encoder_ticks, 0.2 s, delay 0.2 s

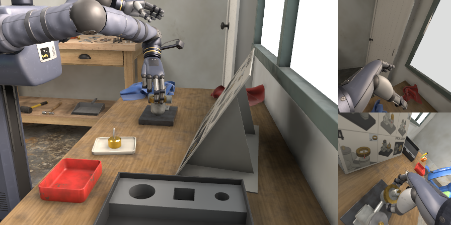R joints 103 9 -109 84 85 -106 146, 552 -82 89, 0 0 -100, 24 -97 0, 52, tips 15 13 124, 24 81 125, 6 80 125, -10 40 63, -21 39 57. L joints -24 133 49 142 55 -93 173, 489 242 346, 86 -15 -50, -29 -93 -23, 96, tips 15 12 123, 21 -106 124, 4 -106 125, -13 -107 122, -28 -104 102. Torso joints 573. Base. Camera 719 -1099 396, -12 94 -33, 99 13 1
3219,2155,806,2999,3011,842,3709,52,15,13,124,24,81,125,6,80,125,-10,40,63,-21,39,57,1774,3566,2602,3662,2669,991,4011,96,15,12,123,21,-106,124,4,-106,125,-13,-107,122,-28,-104,102,573,0,0,2048

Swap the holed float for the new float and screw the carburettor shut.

3261,2269,781,3204,2837,1037,3402,37,16,28,122,23,72,124,6,73,124,-10,40,59,-21,39,55,1774,3567,2602,3660,2670,992,4009,96,15,12,123,21,-106,124,4,-106,125,-13,-107,122,-28,-104,102,572,0,0,2048
